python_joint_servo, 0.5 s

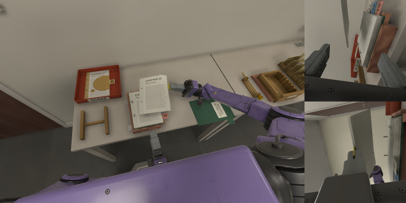R joints 35 58 110 79 32 -84 -17, 487 -197 130, 18 95 24, 5 24 -97, 2. L joints 16 10 74 107 -127 139 -55, 261 -51 97, 100 2 -6, -6 0 -100, 94. Torso joints 736. Base. Head -12 60. Camera 115 -14 684, 48 -10 -87, -21 -98 0
right.servo_j([0.619, 1.014, 1.927, 1.383, 0.552, -1.468, -0.291])
right.gripper.move(0.002)
left.servo_j([0.284, 0.171, 1.294, 1.871, -2.222, 2.419, -0.964])
left.gripper.move(0.094)
torso.move(0.736)
base.move(0.000, 0.000, 0.000)
head.move(-0.213, 1.052)

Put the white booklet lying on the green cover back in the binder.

right.servo_j([0.723, 0.842, 1.845, 1.258, 0.436, -1.553, -0.161])
right.gripper.move(0.000)
left.servo_j([0.283, 0.170, 1.295, 1.871, -2.223, 2.419, -0.965])
